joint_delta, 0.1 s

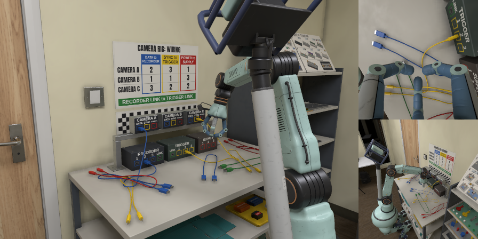R joints 20 1 93 20 75 26, 434 -69 982, 6 25 -97, 63 -76 -16, 18, tips 0 -18 132, 15 9 132, -15 8 133. Torso joints 91. Base. Camera -403 773 1296, 77 -61 -20, -62 -79 0

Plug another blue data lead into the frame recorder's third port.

R470533523490596487500t500500500i500500500m500500500
